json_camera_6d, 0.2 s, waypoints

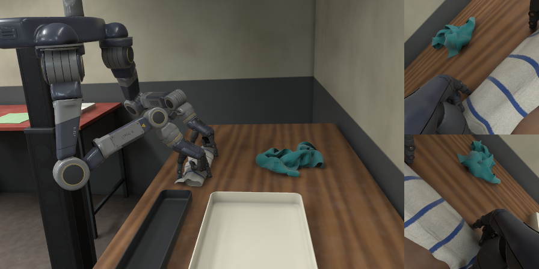R -25 136 1261, 5 96 28, 100 -6 3, 61, tips 15 -4 124, 15 99 126, 6 44 74, -10 40 66, -21 39 60. L 8 71 1475, 5 96 28, -94 -5 33, 60, tips 15 4 125, 15 -98 126, 6 -43 75, -10 -40 66, -21 -39 59. Base. Camera 1351, -6 -96 -28
{"right": {"position": [-0.025, 0.136, 1.261], "rotation": [-0.042, -0.282, 0.959, 0.998, -0.061, 0.025], "gripper": 0.061, "thumb": [0.015, -0.004, 0.124], "index": [0.015, 0.099, 0.126], "middle": [0.006, 0.044, 0.074], "ring": [-0.010, 0.040, 0.066], "little": [-0.021, 0.039, 0.060]}, "left": {"position": [0.008, 0.071, 1.475], "rotation": [-0.334, 0.281, -0.900, -0.941, -0.048, 0.334], "gripper": 0.060, "thumb": [0.015, 0.004, 0.125], "index": [0.015, -0.098, 0.126], "middle": [0.006, -0.043, 0.075], "ring": [-0.010, -0.040, 0.066], "little": [-0.021, -0.039, 0.059]}, "base": [0.000, 0.000, 0.000]}

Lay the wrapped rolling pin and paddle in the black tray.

{"right": {"position": [-0.025, 0.136, 1.261], "rotation": [-0.041, -0.282, 0.959, 0.998, -0.060, 0.025], "gripper": 0.055, "thumb": [0.015, 0.001, 0.124], "index": [0.015, 0.096, 0.126], "middle": [0.006, 0.043, 0.073], "ring": [-0.010, 0.040, 0.066], "little": [-0.021, 0.039, 0.060]}, "left": {"position": [0.008, 0.071, 1.474], "rotation": [-0.334, 0.281, -0.900, -0.941, -0.048, 0.335], "gripper": 0.055, "thumb": [0.015, 0.000, 0.125], "index": [0.015, -0.094, 0.126], "middle": [0.006, -0.043, 0.075], "ring": [-0.010, -0.040, 0.066], "little": [-0.021, -0.039, 0.060]}, "base": [0.000, 0.000, 0.000]}
